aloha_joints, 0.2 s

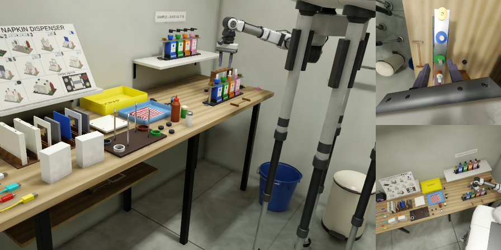R joints 23 88 -77 116 94 -102 134, 602 243 209, 0 1 -100, 65 76 0, 43. Torso joints 657. Base. Camera -1062 1085 581, 86 -34 -38, -33 -94 8
[0.406, 1.536, -1.346, 2.023, 1.640, -1.781, 2.332, 0.39, 0.657, 0.000, 0.000, 0.000]

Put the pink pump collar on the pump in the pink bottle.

[0.528, 1.503, -1.336, 2.032, 1.619, -1.806, 1.933, 0.39, 0.657, 0.000, 0.000, 0.000]
